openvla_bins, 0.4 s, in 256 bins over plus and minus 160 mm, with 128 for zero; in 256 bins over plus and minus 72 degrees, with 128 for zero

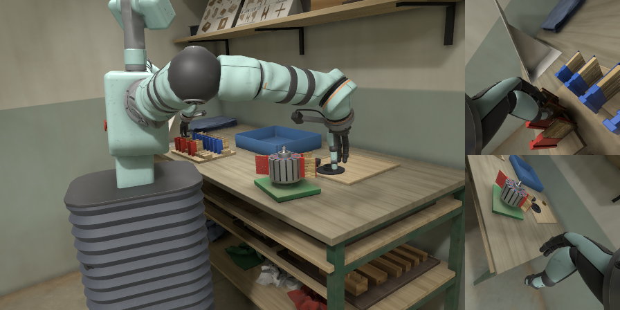R 249 17 849, 8 96 27, 47 -27 84, 52, tips 13 7 105, 17 72 105, 4 72 105. L -237 -90 1857, 9 96 26, 57 17 -81, 6, tips 13 -30 105, 18 -49 106, 3 -48 106. Base. Camera 1286, -8 -96 -27

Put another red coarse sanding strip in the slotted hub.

128 128 128 128 128 128 167 128 128 128 128 128 128 128 128 128 128 128 128 128 128 128 0 128 122 126 128 131 127 129 130 127 128 128 128
